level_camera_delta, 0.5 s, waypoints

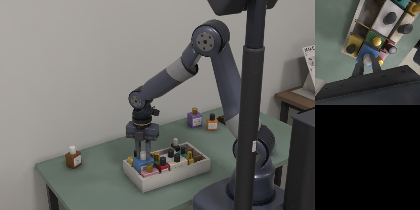R -66 790 1388, 0 100 0, 96 0 -28, 23. Base. Camera 899, -1 39 92, 100 2 0

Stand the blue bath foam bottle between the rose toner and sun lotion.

R500514500500499500477 B500500500
